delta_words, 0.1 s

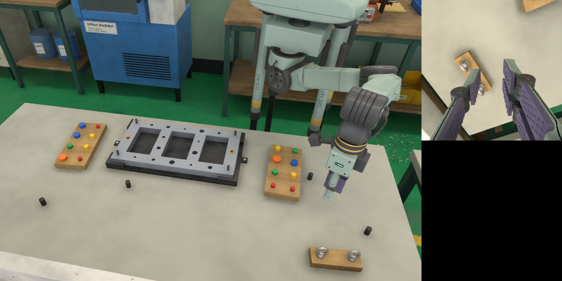R 300 612 525, 0 100 1, 58 -1 81, 28. Base. Camera 806, 0 66 76, 100 -1 0

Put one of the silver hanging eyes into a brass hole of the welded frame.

R right 32 down 26 near 39 tipnear 1 ccw 10 B500500500
